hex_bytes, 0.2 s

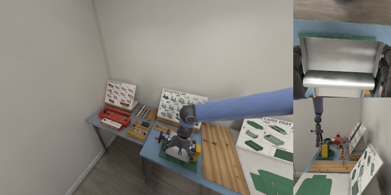R 208 694 345, 1 100 1, -91 0 41, 152, tips 0 -92 176, 15 87 178, -15 87 178. Base. Camera 831, 0 56 83, 100 0 0

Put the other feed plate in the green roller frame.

8187F0800800800800116800800800800800800800800800800800800
